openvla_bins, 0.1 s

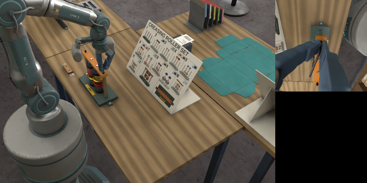R -161 -107 1360, -1 71 71, -93 25 -26, 4. Base. Camera 1111, 0 -70 -71

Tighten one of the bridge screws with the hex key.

128 128 128 129 98 98 0 128 128 128
